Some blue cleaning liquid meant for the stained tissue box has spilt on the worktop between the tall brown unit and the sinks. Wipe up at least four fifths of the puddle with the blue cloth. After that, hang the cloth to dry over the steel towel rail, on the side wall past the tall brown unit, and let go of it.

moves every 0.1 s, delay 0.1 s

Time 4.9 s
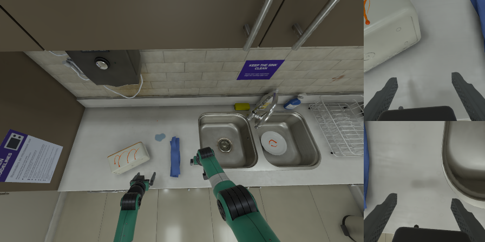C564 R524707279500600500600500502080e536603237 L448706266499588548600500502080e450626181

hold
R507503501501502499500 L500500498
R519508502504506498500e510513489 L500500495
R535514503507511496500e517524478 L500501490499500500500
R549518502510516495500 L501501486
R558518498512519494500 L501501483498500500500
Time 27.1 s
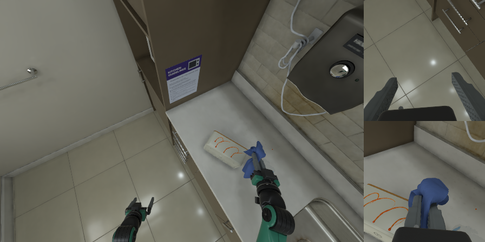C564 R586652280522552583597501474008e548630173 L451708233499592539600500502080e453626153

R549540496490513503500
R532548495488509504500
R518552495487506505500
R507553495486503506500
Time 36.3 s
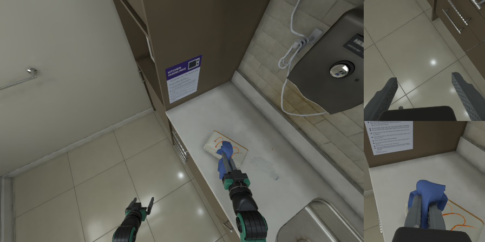C564 R548646280498549587600500502008e553629167 L451708233499592539600500502080e453626153

hold
hold
hold
hold
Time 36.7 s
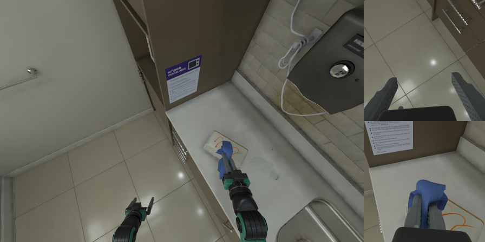C564 R548646280498549587600500502008e553629167 L451708233499592539600500502080e453626153

B501503501
B504507502
B506511503
B509516505
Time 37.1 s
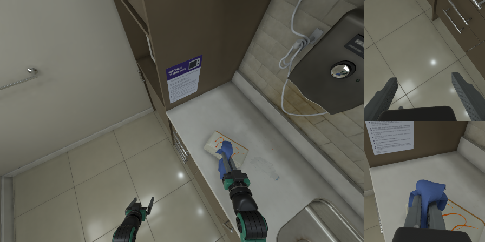C564 R544648282498549587600500502008e549631169 L447711235499592539600500502080e449628156

B511520506
B513525508
B515529509
B517534510
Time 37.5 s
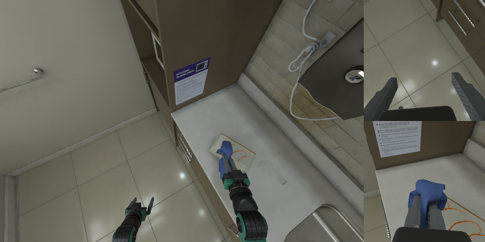C564 R542647283498549587600500502008e547630171 L446710236499592539600500502080e446627157

B519537511
B521541512
B523545514
B525549515
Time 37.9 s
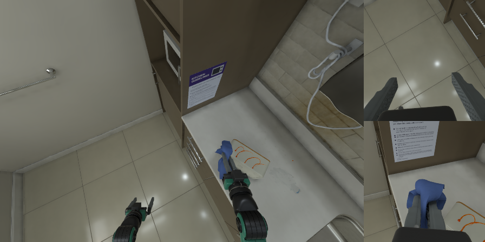C564 R540647278498549587600500502008e546631165 L444710231499592539600500502080e446627152

B527552516
B529555516
B530558517
B531561518
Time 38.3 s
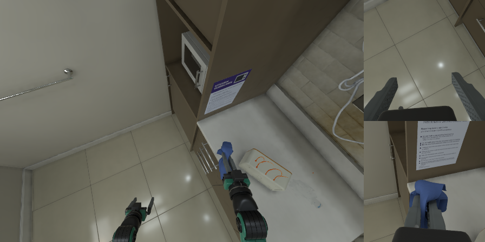C563 R540645289498549587600500503008e543628178 L443707242499592539600500502080e443624164

B532563519
B534565520
B535567520
B535570521
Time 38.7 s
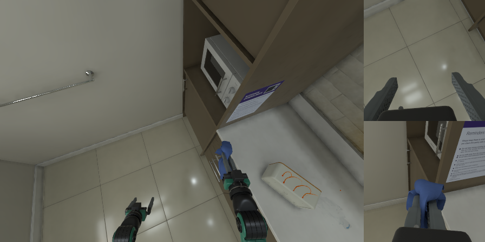C564 R542647285498549587600500503008e548630172 L445709237499592539600500503080e448627158

B535571521
B536572522
B537573522
B538574522
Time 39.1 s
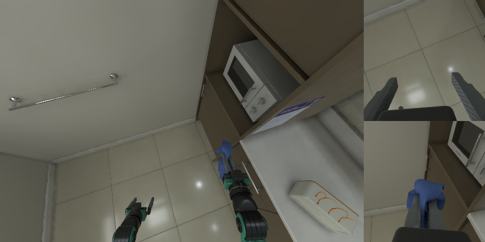C564 R543643285497549587600500503008e550626172 L447705237499592539600500503080e450622158

B538574522
B537573522
B537573522
B537573522
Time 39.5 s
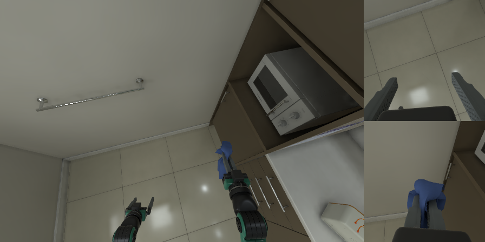C564 R542647286497549587600500503008e549630173 L446709238499592539600500503080e448626159

B537573522
B536571522
B535570521
B535568520
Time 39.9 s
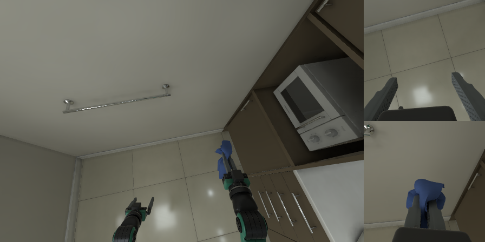C564 R537644286497549587600500503008e541627175 L441707237499592539600500503080e441624159

B534566520
B533563519
B531561519
B530559517
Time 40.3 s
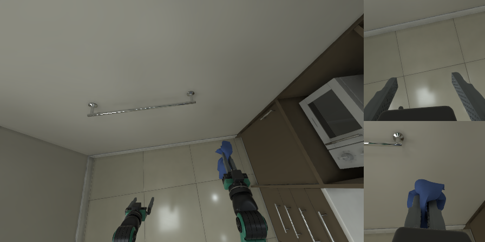C564 R543647284497549587600500503008e550630171 L447710236499592539600500503080e450627156

B528556517
B527553516
B525549515
B524546514
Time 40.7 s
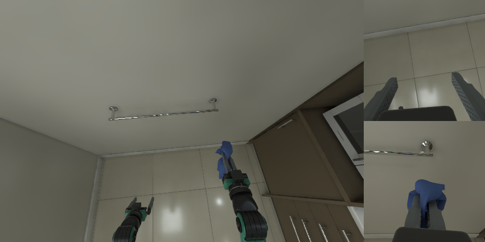C564 R536642287497549587600500503008e541625176 L440704240499592539600500503080e441622161

B522542512
B520538511
B518534510
B516530510
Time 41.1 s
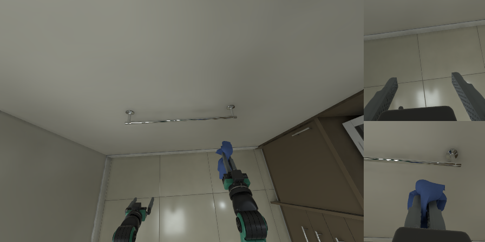C564 R540646285497549587600500503008e546629173 L444708237499592539600500503080e446626158

B513526508
B511521506
B509517505
B507512504
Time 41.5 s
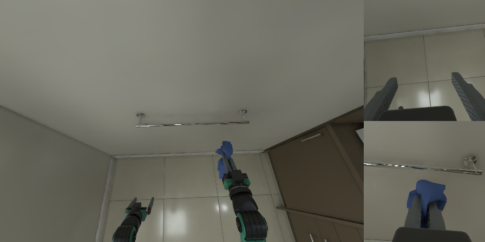C564 R544652280498549587600500502008e550635168 L448714233499592539600500502080e450631154

B504508503
hold
hold
hold
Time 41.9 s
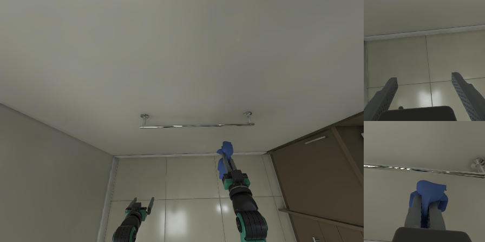C564 R548645280498549587600500503008e555628167 L452708232499592539600500502080e455625153

hold
hold
hold
hold
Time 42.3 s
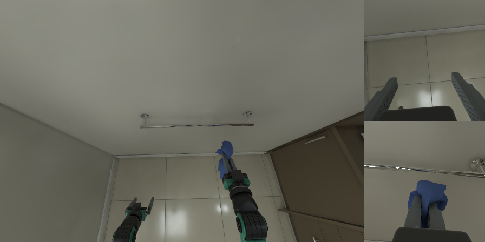C564 R548645280498549587600500503008e555628167 L452708232499592539600500502080e455625153

hold
hold
hold
R500497509501500500500
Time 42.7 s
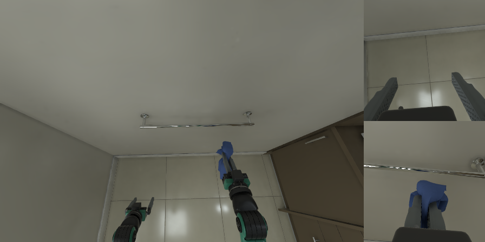C564 R548645280498549587600500503008e555628167 L452708232499592539600500502080e455625153

R501494520502500500500
R502489537504499500500
R502485551505499500500
R502483561505499500500
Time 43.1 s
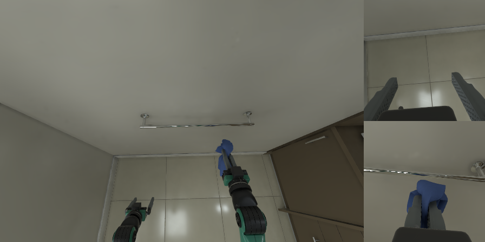C564 R549644284498548588600500502008e554629171 L452708232499592539600500502080e455625153

R502482566505500500500
R502484566
R501488565501500500500
R500492564499500500500
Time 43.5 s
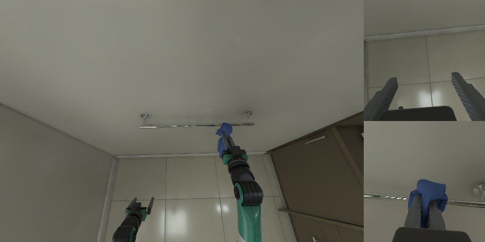C564 R549639306497543590600500503008e553629194 L452708232499592539600500502080e455625153

R499496562497499500500
R499503556495499500500
R499512548492499500500
R499523532490500499500
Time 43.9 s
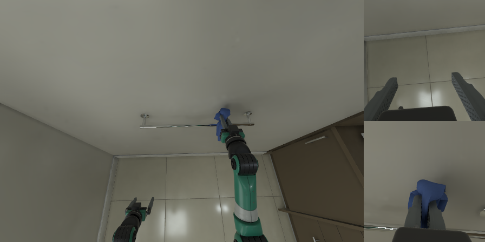C564 R549638323497545589600500503008e553626209 L452708232499592539600500502080e455625153

R499532516489500499500
R500538502489500499500
R500538494489500500500
R500536489490500500500
